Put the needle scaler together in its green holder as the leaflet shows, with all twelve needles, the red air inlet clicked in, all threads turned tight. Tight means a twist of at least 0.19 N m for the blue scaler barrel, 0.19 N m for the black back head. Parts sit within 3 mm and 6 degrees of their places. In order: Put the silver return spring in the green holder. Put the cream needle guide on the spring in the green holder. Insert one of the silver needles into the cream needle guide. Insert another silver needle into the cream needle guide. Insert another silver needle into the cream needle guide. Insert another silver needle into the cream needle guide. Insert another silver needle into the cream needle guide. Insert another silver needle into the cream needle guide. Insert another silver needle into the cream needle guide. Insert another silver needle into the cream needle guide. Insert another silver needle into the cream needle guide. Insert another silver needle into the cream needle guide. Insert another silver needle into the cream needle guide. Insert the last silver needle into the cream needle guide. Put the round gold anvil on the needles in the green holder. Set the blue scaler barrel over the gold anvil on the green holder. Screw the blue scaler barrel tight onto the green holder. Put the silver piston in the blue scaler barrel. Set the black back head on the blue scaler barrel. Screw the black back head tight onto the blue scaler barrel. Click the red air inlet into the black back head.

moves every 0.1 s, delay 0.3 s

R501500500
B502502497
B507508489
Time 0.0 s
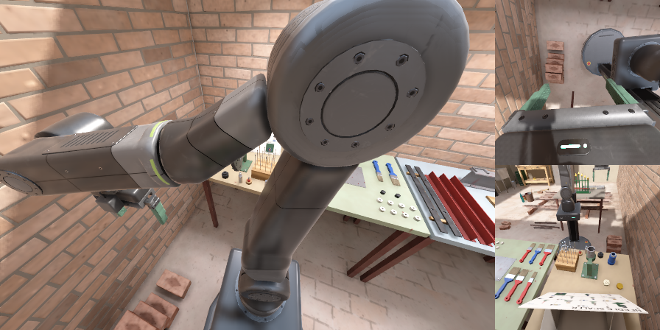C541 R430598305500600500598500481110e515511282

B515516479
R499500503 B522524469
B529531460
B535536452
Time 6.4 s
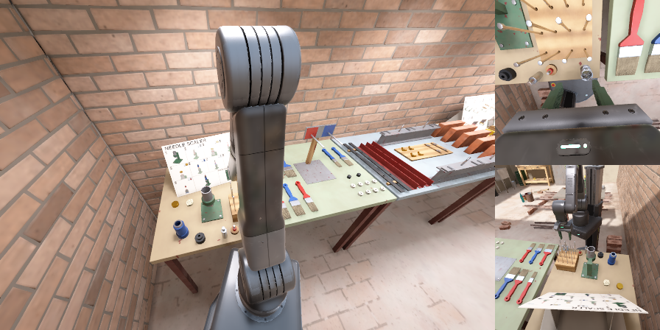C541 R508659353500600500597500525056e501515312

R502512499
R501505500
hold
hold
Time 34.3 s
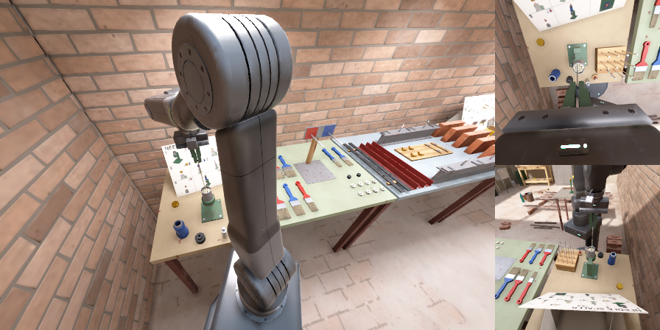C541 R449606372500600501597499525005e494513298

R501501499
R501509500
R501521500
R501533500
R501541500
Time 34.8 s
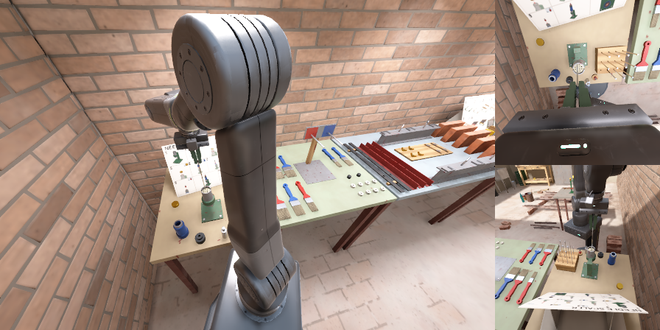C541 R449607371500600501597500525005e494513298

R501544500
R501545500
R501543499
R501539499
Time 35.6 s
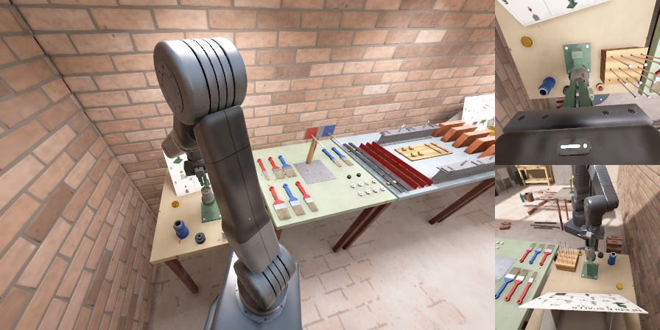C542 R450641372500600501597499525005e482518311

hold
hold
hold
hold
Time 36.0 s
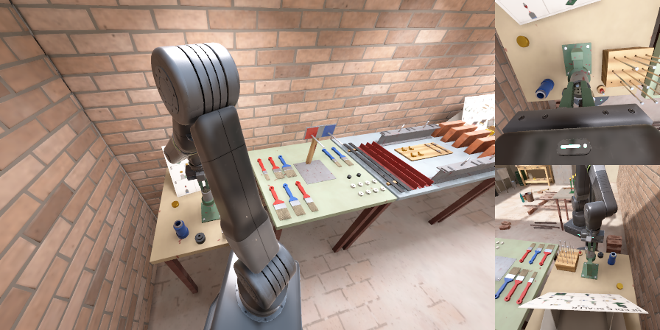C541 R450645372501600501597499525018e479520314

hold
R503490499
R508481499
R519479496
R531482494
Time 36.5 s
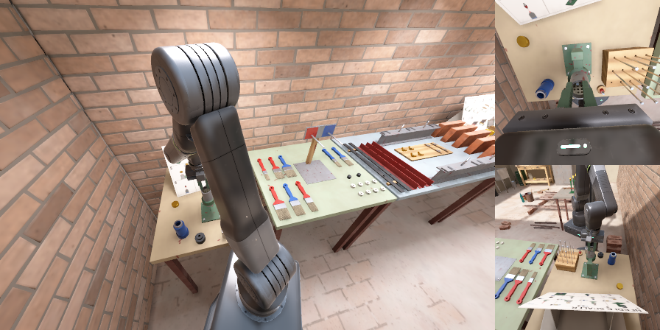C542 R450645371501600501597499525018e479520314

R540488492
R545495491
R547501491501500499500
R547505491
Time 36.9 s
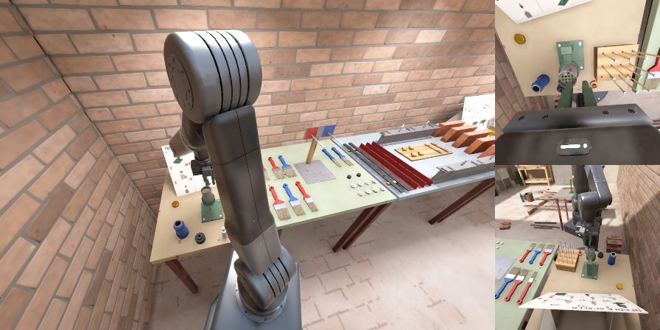C541 R459637370500600501597500525018e487516308

R545511492
R541516492
R531521494
R520523496
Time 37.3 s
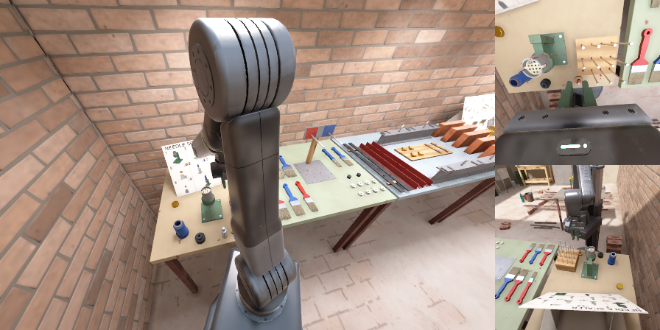C541 R479638366501600502597499525018e496514303

R509521498
R502516499
R500509500
hold
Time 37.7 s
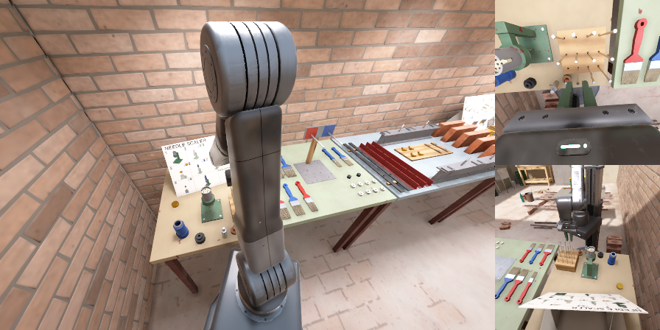C541 R491647364501600502597499525018e498514307

hold
R501499499500500500482
hold
hold
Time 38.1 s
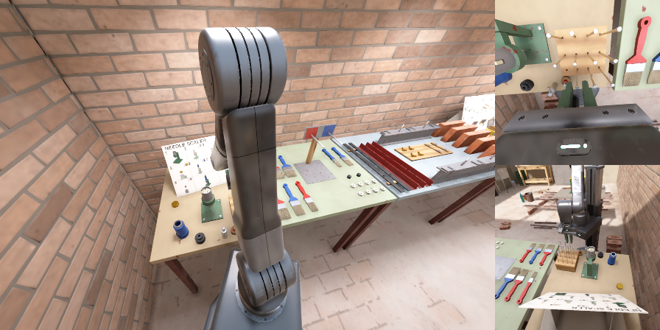C541 R491651364501600502597498525018e496516311

hold
hold
hold
hold
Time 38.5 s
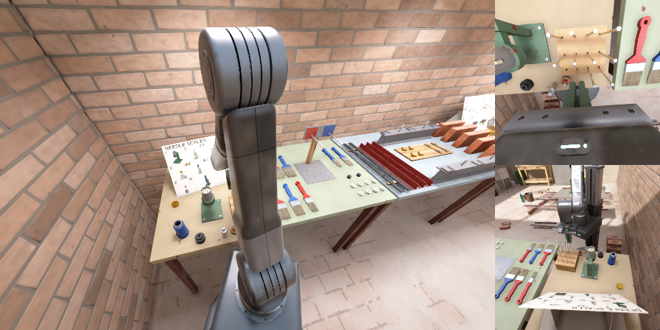C541 R491650364501600502597498525005e496516311

hold
R500485500
R500469500
R501458499
R500455500
R493456502
R484458503
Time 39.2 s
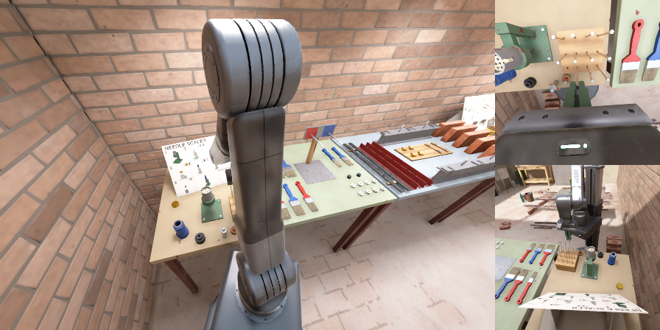C541 R491642364501600502597498525005e499514305

R474459505499500500500
R467460506
R462463507
R460465508499500501500
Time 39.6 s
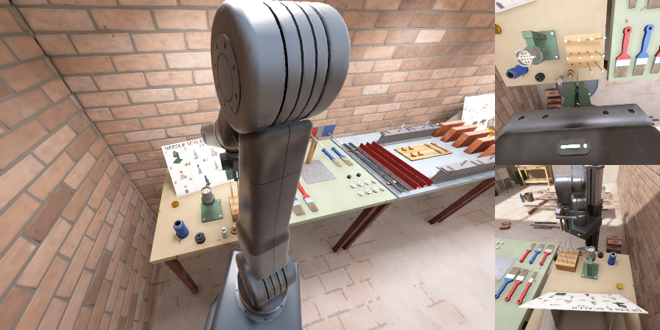C541 R486622365501600502597498525005e504511292

R458468509
R457472509
R460481508
R466491506
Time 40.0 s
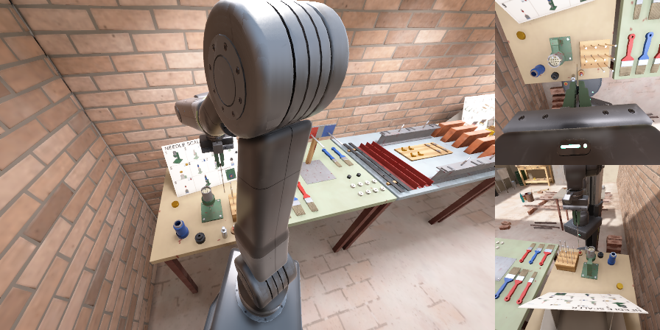C541 R470606369501600501597499525005e504511290

R478501504
R490508502
R498507500
R500504499
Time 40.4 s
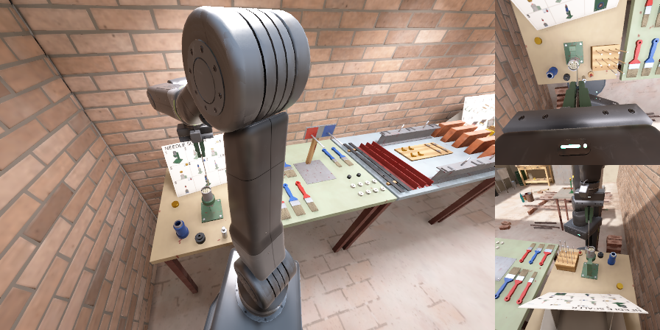C541 R453599372501600500597499525005e498512295

hold
R501500500
hold
hold
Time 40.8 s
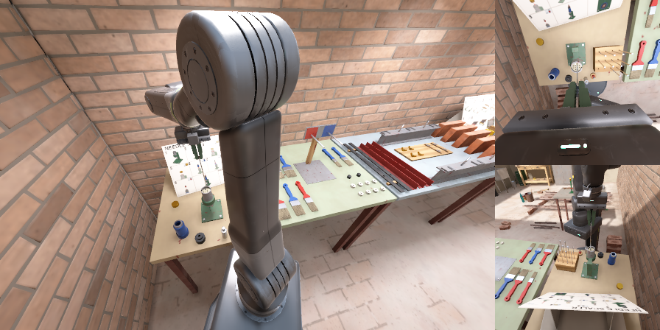C541 R451602372501600500597499525005e496513297

hold
R501502499
R501504499
R501505499
R501505499
R501505499
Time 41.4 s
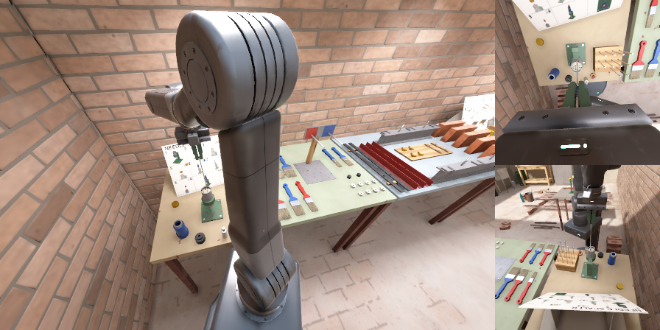C541 R451603372501600500597499525005e496513297

R501505500
R501505500
R501504500
hold
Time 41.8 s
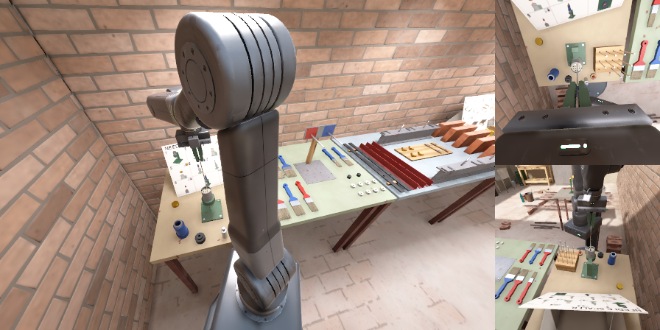C541 R451605372501600500597499525005e495513298

hold
hold
R501511499
R501524499
R501535500
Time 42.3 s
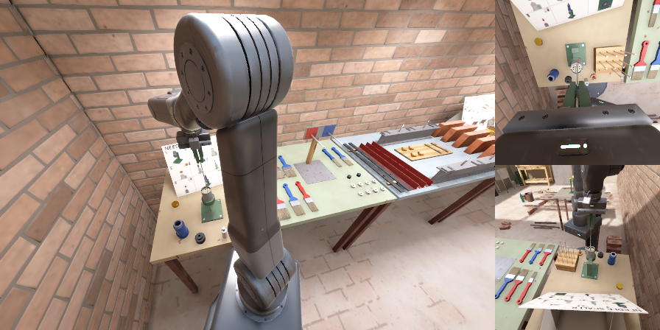C541 R451607372501600500597499525005e495513298

R501541500
R501544500
R500545499
R500543499
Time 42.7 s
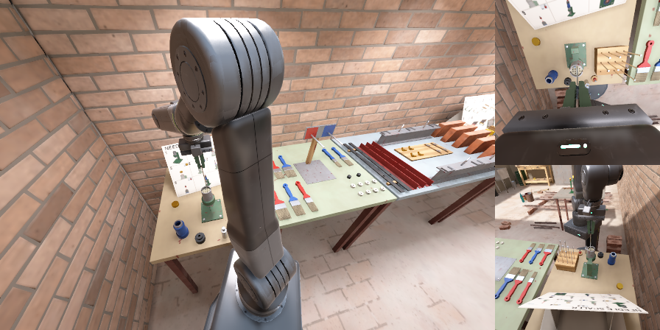C541 R451616372501600500597499525005e492514301

R501538500
R501528500
R501519499500500500513
R501509499
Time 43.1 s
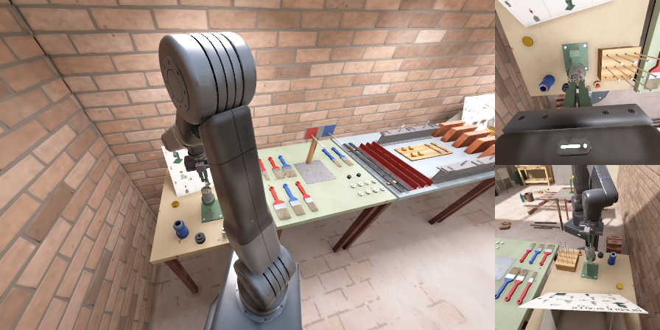C541 R451636372501600500597499525005e484517310

hold
hold
hold
hold
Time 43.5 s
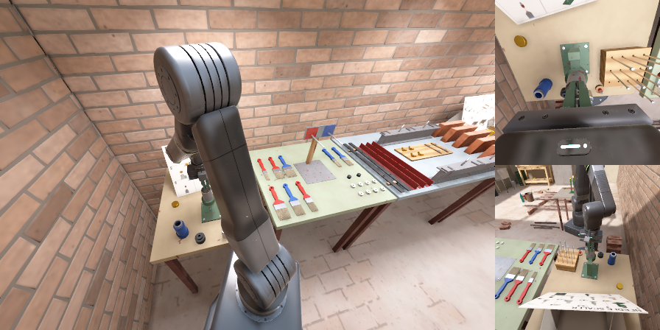C542 R451645372501600500597499525005e480520315

hold
hold
R502498499
R504490499
R509481498
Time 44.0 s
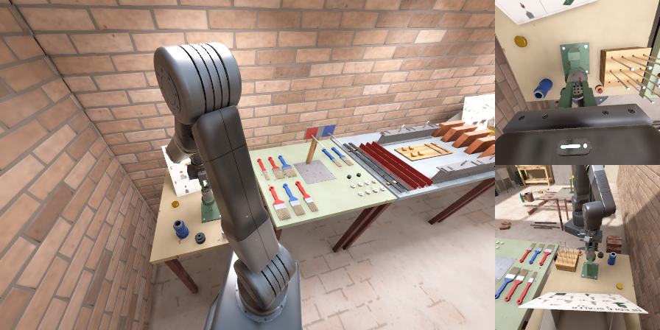C541 R451645372501600500597499525018e480520315

R523479496
R536482495501500500500
R546489494
R550495494
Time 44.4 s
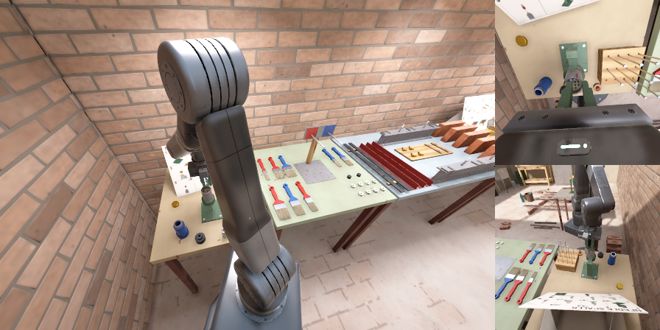C542 R454640372501600500597499525018e483518312

R551501494
R551505493
R550510493501500499500
R547515494
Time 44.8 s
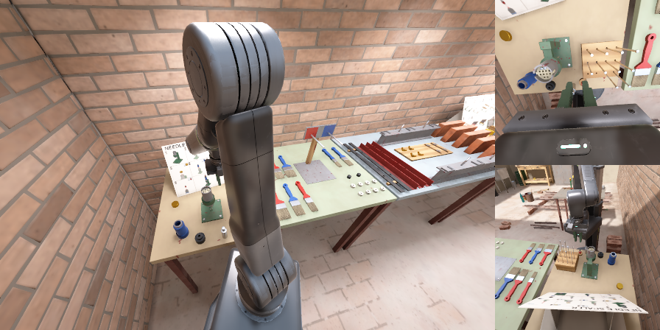C541 R474636369500600501597499525018e494514305

R537520495
R525523497
R513522498
R504519499
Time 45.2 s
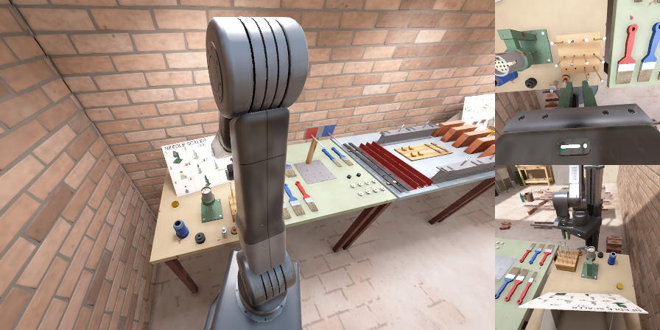C541 R495641367501600502597499525018e500513304

R500511499
hold
hold
R501499500500500500482
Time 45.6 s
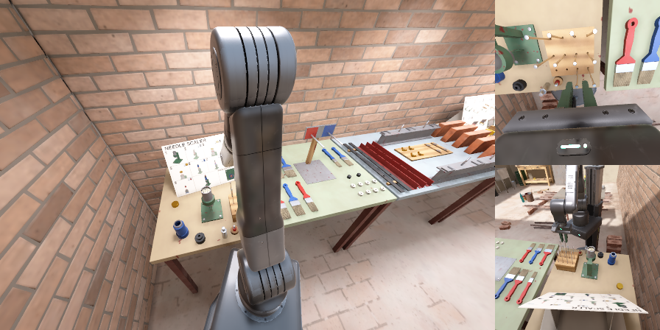C542 R499650366501600502597498525018e499515312

hold
hold
R500500499
hold
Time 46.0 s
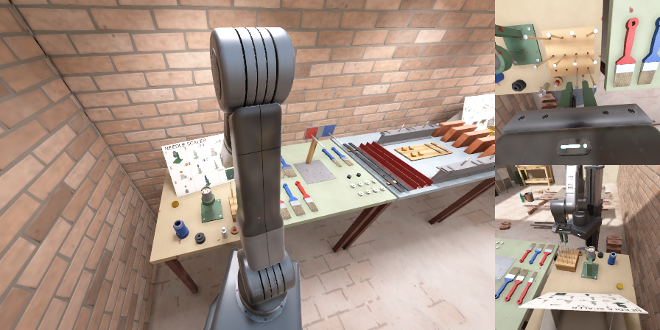C541 R500650366501600502597498525018e499516313

hold
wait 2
R500486500
R500471500
R501458499
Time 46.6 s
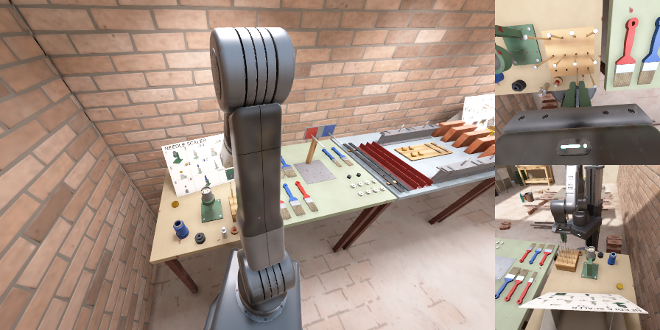C541 R499650366501600502597498525005e499516313

R501451499
R501448500
R500451500
R498459500
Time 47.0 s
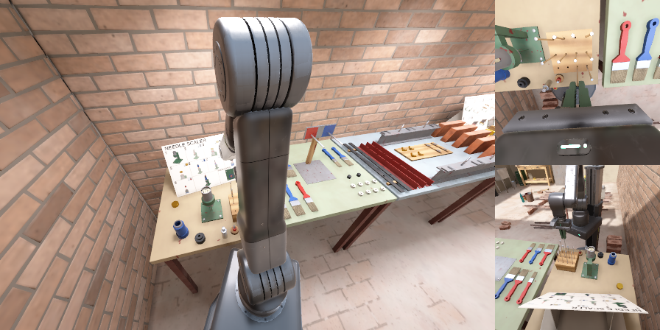C542 R499639366501600502597498525005e502513302

R493466501
R481469502
R469470502
R460473502
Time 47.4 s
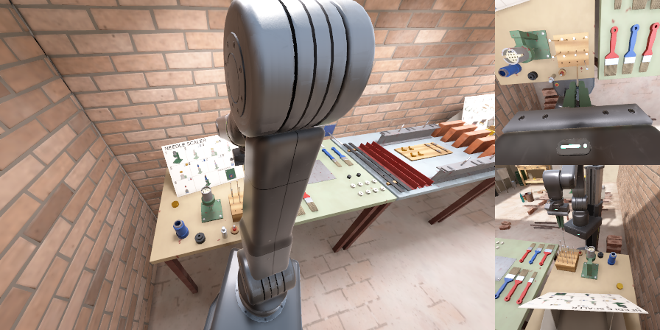C541 R499619366501600502597498525005e507511287

R455477503499500501500
R452481503
R451484503499500501500
R450487503
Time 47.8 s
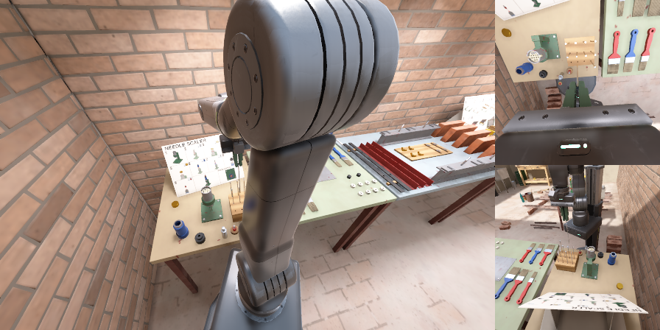C541 R487605367502600502597498525005e508511284

R450492503
R455499502
R462505502
R476510502
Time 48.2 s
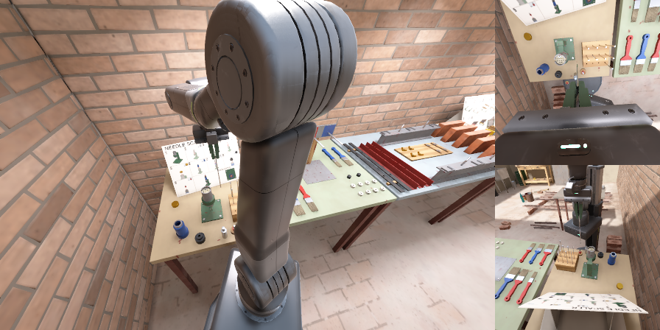C541 R465598368501600501597499525005e504511289

R490512501
R498508500
R500503499
R501501499
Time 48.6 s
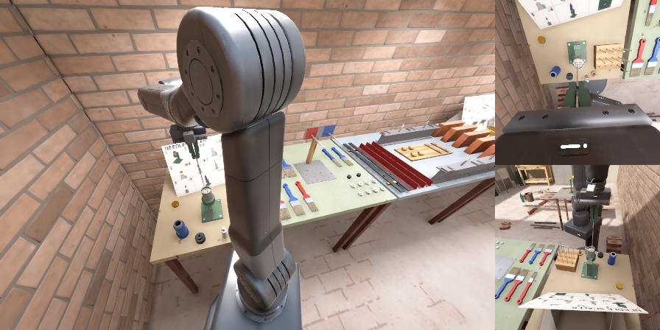C541 R449600369501600500597499525005e496512295

hold
hold
hold
R501501500
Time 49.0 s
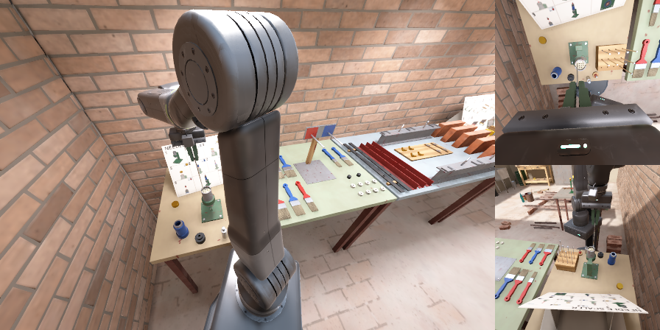C541 R448602369501600501597499525005e495512296

R501503499
R501504499
R501505499
R501505500
R501505500
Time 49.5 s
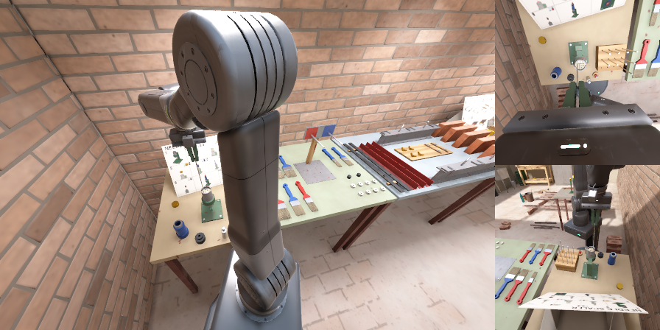C541 R448603369501600501597499525005e495513296

R501505499
R501505499
hold
hold
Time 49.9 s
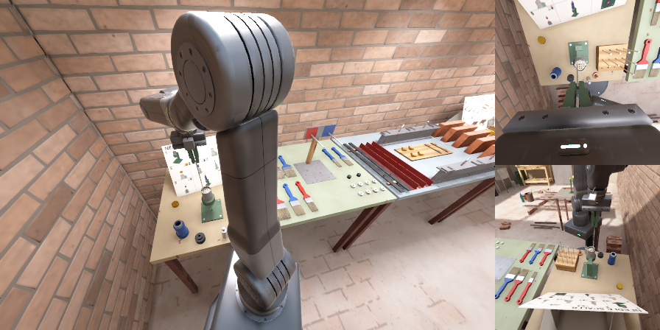C541 R448605369501600501597499525005e495513297

hold
R501511500
R501524500
R500534500
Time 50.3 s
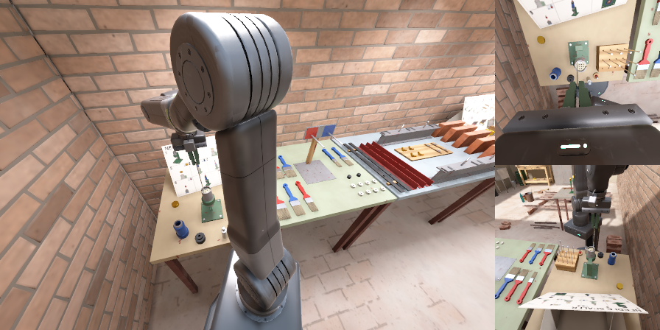C541 R448607369501600501597499525005e494513297

R500541500
R501545500
R501545500
R501542499
